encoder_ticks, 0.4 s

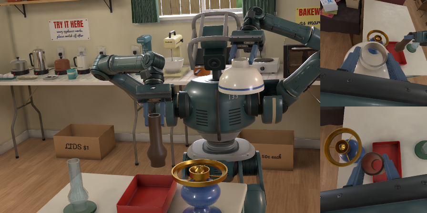R joints 149 43 -118 103 -74 74 -129, 495 -194 283, 57 4 -82, 7 -100 0, 39. L joints 152 40 -81 109 -73 87 -120, 341 87 439, 77 -27 -58, -33 -94 0, 57. Torso joints 251. Base. Camera 1825 34 725, -95 -15 -28, -13 99 -8
3739,2535,704,3222,1205,2887,575,39,3779,2505,1128,3291,1214,3035,681,57,251,0,0,2048

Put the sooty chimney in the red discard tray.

3687,2645,677,3387,1069,2858,686,31,3781,2505,1128,3291,1214,3036,682,47,251,0,0,2048
